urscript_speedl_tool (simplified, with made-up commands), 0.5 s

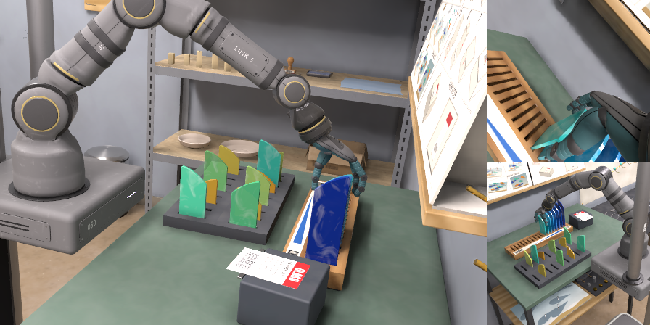R 214 380 959, 1 100 0, 99 -1 -12, 69, tips 12 -1 105, 18 80 106, 3 83 106. Base. Camera 498, 3 34 94, 100 -8 0

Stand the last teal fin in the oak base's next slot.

speedl(in_tool([0.064, 0.037, -0.051, 0.01, 0.01, -0.45]), a=5)
rq_move(20)
set_thumb([0.000, 0.000, 0.000])
set_index([0.000, 0.000, 0.000])
set_middle([-0.002, -0.006, -0.002])
set_base([0.000, 0.000, 0.000])
